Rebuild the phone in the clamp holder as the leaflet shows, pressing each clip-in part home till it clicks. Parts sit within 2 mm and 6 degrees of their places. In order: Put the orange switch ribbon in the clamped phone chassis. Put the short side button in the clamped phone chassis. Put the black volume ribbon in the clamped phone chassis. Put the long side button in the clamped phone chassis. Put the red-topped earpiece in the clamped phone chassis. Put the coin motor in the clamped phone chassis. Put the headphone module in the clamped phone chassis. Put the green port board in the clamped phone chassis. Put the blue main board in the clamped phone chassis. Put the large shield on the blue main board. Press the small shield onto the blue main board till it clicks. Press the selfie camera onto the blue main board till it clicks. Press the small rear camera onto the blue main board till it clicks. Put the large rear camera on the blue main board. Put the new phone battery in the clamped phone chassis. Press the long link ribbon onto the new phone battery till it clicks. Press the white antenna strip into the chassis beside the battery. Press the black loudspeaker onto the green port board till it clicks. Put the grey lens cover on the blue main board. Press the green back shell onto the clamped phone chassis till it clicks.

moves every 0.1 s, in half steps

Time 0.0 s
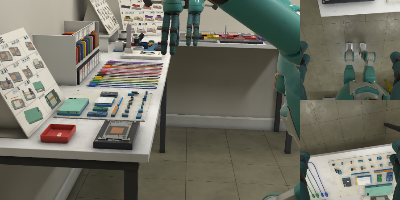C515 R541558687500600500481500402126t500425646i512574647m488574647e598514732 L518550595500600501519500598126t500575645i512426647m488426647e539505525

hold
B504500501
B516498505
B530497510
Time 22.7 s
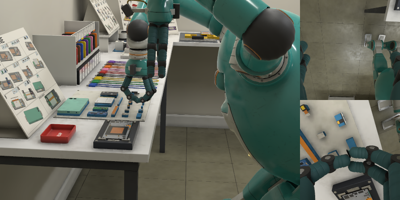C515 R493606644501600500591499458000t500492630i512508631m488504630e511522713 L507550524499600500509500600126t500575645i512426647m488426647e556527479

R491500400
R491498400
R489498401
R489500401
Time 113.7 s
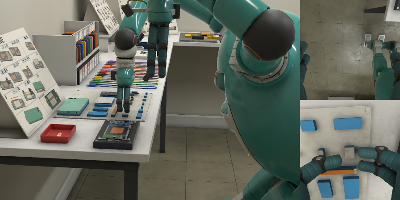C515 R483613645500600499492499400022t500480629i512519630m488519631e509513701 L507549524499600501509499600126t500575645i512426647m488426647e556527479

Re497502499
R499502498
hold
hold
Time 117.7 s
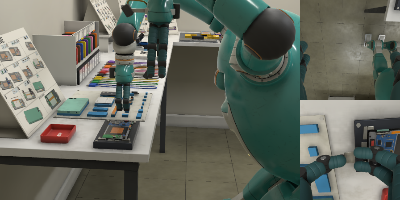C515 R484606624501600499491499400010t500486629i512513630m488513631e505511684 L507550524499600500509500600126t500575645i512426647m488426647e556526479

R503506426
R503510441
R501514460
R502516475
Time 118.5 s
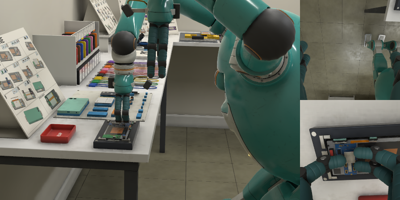C515 R484610609501600499492499400010t500486629i512513630m488513631e502514670 L507549524499600501509500600126t500575645i512426647m488426647e556527479

Rm500495497
hold
hold
R500502500
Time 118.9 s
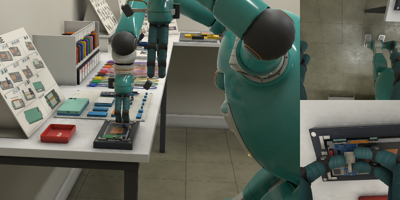C515 R484610609501600499492499400010t500486630i512513630m488513631e502514670 L507549524499600501509500600126t500575645i512426647m488426647e556527479

R500504500500502500500
R500506500e501498493
R500506500e502496490
R500506500e501498493
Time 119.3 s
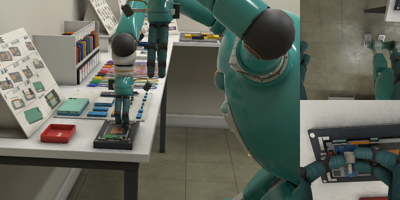C515 R484612609501600499491499400010t500486630i512513630m488513631e503514669 L507549524499600501509500600126t500575645i512426647m488426647e556527479

R500506500e500500496
R500508500e498504496
R500512500e498504496
R500514500e499504494
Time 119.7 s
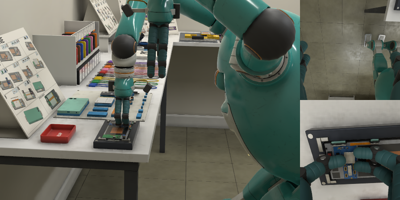C515 R484613609501600499491499400010t500485629i512513630m488513630e503514668 L507549524499600500509500600126t500575645i512426647m488426647e556527479

R500518500e498506492
R500522500e497508493
R500524500e496510491
R501524502i500498500m500497500
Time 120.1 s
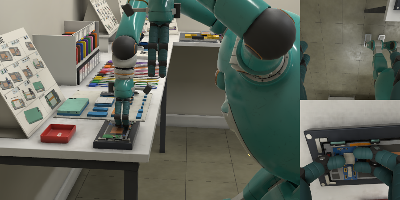C515 R484614609501600499491499400011t500485628i512513629m488513629e503513667 L508549524499600500509500600126t500575645i512426647m488426647e556527479

hold
R501516502
R501510502
R501504502
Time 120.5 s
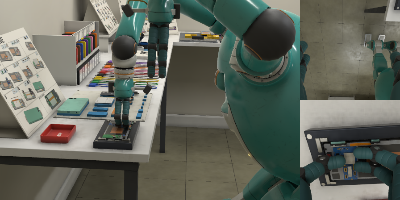C515 R484613609501600499491499400010t500485628i512513630m488513630e503513667 L507550524499600501509500600126t500575645i512426647m488426647e556527479

R500498500
R500498500
hold
Ri500496498m500496498
hold
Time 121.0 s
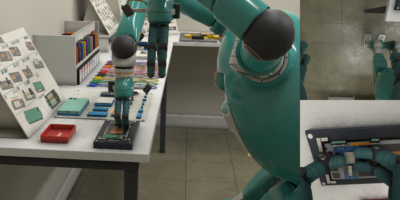C515 R484613609501600499491499400010t500486629i512513631m488513631e503513668 L507549524499600501509500600126t500575645i512426647m488426647e556527479

Rt500503499i500497499m500497499
Rt500501500i500499500m500499500
Rt500499500i500501500m500501500
Rt500498500i500503500m500503500
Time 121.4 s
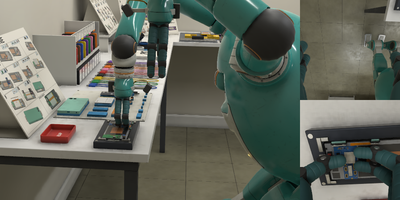C515 R484613609501600499491499400010t500486630i512513631m488513631e503513668 L507549524499600501509500600126t500575645i512426647m488426647e556527479

R500500500t500496500i500504500m500504500
Rt500495500i500505500m500505500
Ri500503500
hold
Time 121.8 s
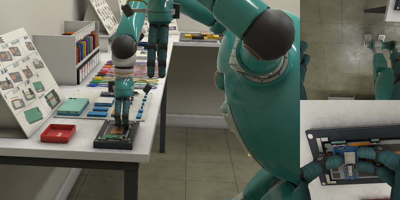C515 R484613609501600499491499400020t500481629i512518631m488518631e503513668 L507549524499600501509500600126t500575645i512426647m488426647e556527479

hold
R500498500
hold
R500494500
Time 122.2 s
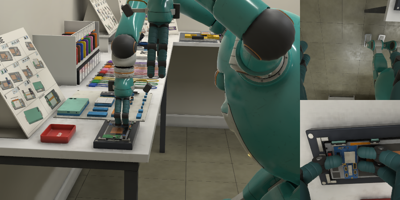C515 R484613609501600499491499400021t500480629i512518631m488519631e503513668 L507549524499600501509500600126t500575645i512426647m488426647e556527479

R498488501
R499482503500498500500
R500478509500494500500
R501476515500486500500
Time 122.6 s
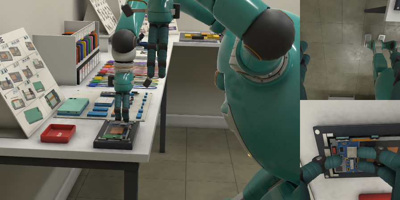C515 R484608610501600499495499400021t500480629i512518631m488519631e504511670 L507550524499600501509500600126t500575645i512426647m488426647e556527479

R499478522500480500500
R499488531500474500500
R500496538500468500500
R499500540500464500500
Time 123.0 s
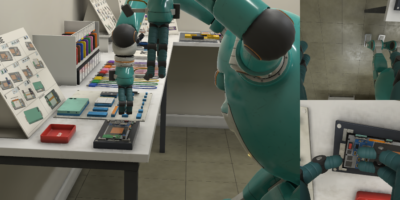C515 R484606617501600499516498401021t500480629i512518631m488519631e505510677 L507550524499600501509499600126t500575645i512426647m488426647e556527479

R499500540500464500500
R499500540500464500500
R499500540500464500500
R497500541502466499500
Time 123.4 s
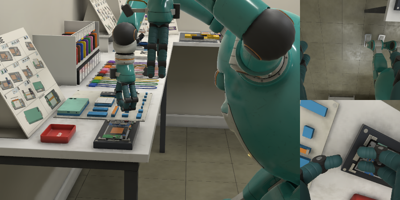C515 R484606626501600498543498410021t500480629i512518631m488519631e505511686 L507550524499600501509499600126t500575645i512426647m488426647e556527479

R500500542502466499500
R499500540501464502500
R501500539501464502500
R499500540502466499500
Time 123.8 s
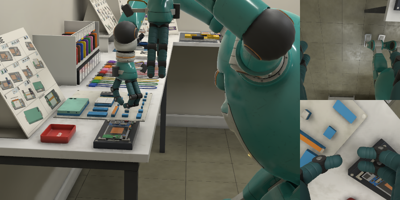C515 R484606635500600499565499424021t500480629i512518631m488519631e507512695 L507549524499600501509499600126t500575645i512426647m488426647e556527479

R499500540502466499500
R499500540500464500500
R502500541500464500500
R501500539500466500500e515500533
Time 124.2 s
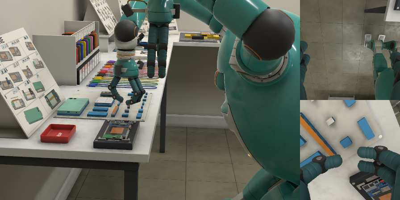C515 R484606644500600499583499444021t500480629i512518631m488519631e510514704 L507549524499600501509499600126t500575645i512426647m488426647e556527479

R501502539502464499500
R501508539502464499500
R501516539500466500500
R498522534500472500500
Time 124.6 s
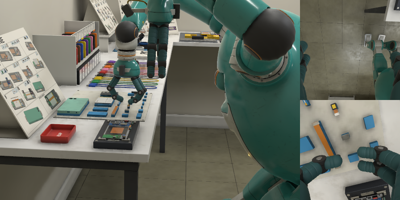C515 R484608653500600500595500468021t500480629i512518631m488519631e513516711 L507550524499600501509500600126t500575645i512426647m488426647e556527479

R498524525500478500500
R500522518500484500500
R501518511500490500500
R500514504
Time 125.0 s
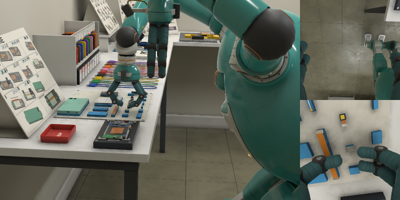C515 R484613656501600500598499478021t500480629i512518631m488519631e513519714 L507549524499600501509500600126t500575645i512426647m488426647e556527479

R500510500
hold
R500502500
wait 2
R500502500
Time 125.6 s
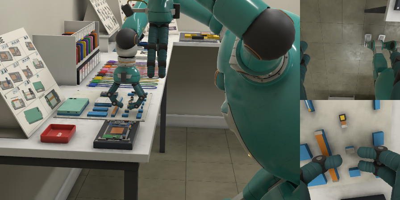C515 R483614656500600500598500478021t500480629i512518631m488519631e513520714 L507550524499600501509500600126t500575645i512426647m488426647e556527479

R502506499
R502508499
R500508500
R500506500500502500500
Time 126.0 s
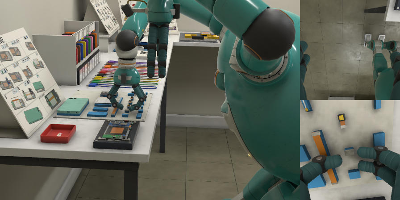C515 R484615656500600500598499478021t500480629i512518631m488519631e512520714 L507550524499600501509500600126t500575645i512426647m488426647e556527479

R500506500
hold
hold
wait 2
R501500502500498500500
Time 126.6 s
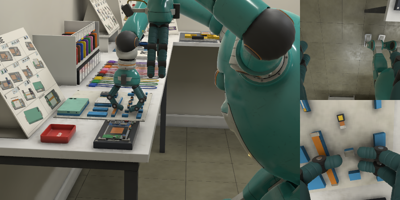C515 R484616656500600500597499477021t500480629i512518631m488519631e512521714 L507550524499600501509500600126t500575645i512426647m488426647e556527479

hold
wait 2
Rt500506500i500495500m500495500
hold
Ri500495500m500495500
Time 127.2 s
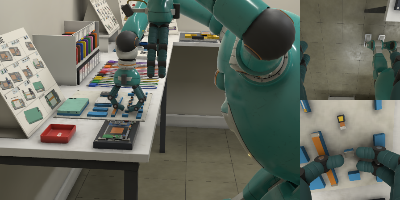C515 R484616656500600500598499478014t500484630i512515631m488516631e512521714 L507550524499600501509500600126t500575645i512426647m488426647e556527479

Rt500503500i500495500m500495500
Rt500503500i500495500m500495500
Rt500503500i500495500m500495500
Rt500499500i500499500m500495500
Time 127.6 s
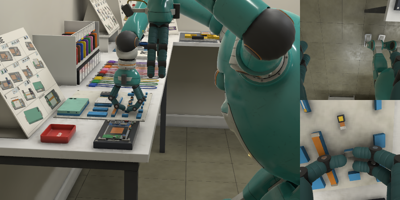C515 R484616656500600500598499478007t500487630i512512632m488511631e512521714 L507550524499600501509500600126t500575645i512426647m488426647e556527479

Ri500500499m500495500
R500502500t500502498i500497498m500500499
Rt500503498i500496498m500500499
hold
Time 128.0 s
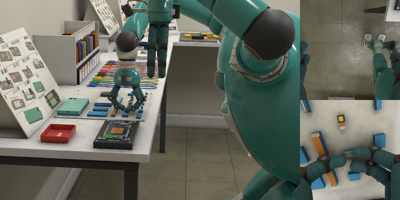C515 R484616656500600500598499478006t500486630i512511631m488507630e512521714 L507550524499600501509500600126t500575645i512426647m488426647e556527479

hold
R500496500
R499490498
R500482491
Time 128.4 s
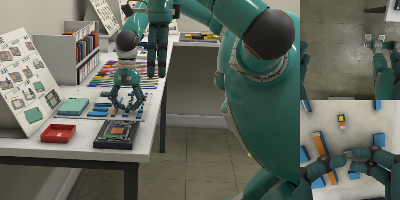C515 R484615656500600500598499478006t500486630i512511631m488507630e512520714 L507550524499600501509500600126t500575645i512426647m488426647e556527479

R501476484
R501472469
R501468451e488476461
R503472430502498499500
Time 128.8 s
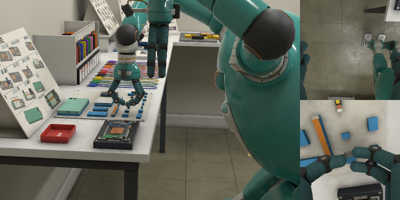C515 R484609649500600499598499478006t500486630i512511631m488507630e511517709 L507549524499600500509500600126t500575645i512426647m488426647e556527479

R503480417
R503488412
R504496414497498499500
R503500412
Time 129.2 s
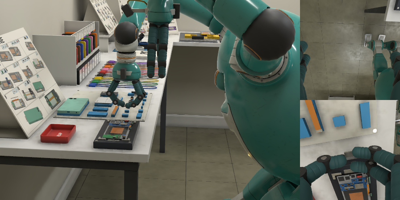C515 R485606631501600500598499480006t500486630i512511631m488507630e505516694 L507550524499600500509500600126t500575645i512426647m488426647e556527479

R502502415e481502423
R504504428e487500431
R502508444500498500500e490508450
R503514463
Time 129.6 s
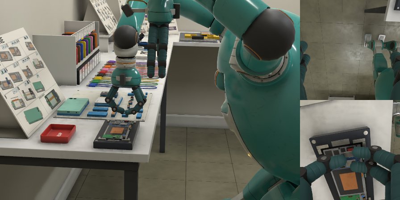C515 R485607616502600500598498480006t500486630i512511631m488507630e502517679 L507549524499600500509500600126t500575645i512426647m488426647e556527479

R501516478
R499514489499500503500
R501510497
hold
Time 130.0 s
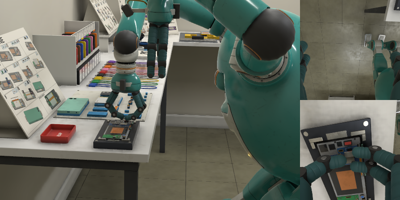C515 R485610612501600500598499481006t500486630i512511631m488507630e501519676 L507550524499600500509500600126t500575645i512426647m488426647e556527479

hold
hold
R500504500
R500506500500502500500
R500508500
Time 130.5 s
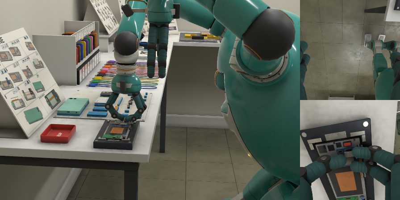C515 R485611612501600500598499480006t500486630i512511631m488507630e500519676 L507550524499600501509500600126t500575645i512426647m488426647e556527479

R500508500500502500500
R500506500
R500506500
hold
